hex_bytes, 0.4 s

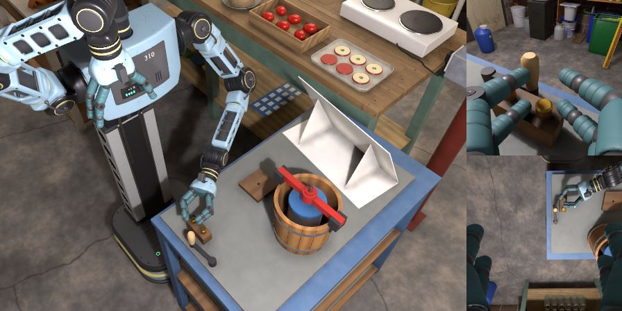R -242 607 649, 0 100 0, 75 0 66, 112, tips 19 -66 131, 19 66 131, -19 66 131, -19 -66 131. L -133 1121 674, -32 26 -91, -94 0 33, 27, tips 18 22 131, 19 -21 131, -19 -21 131, -19 21 131. Base. Camera 1199, 0 77 64, 100 0 0

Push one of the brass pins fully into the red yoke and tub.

8008008008008008000008008008008008008008008008008008008008027FD7FA800800800D9C8007C17FF8008467FC8008387FF8007BB7FF800800800
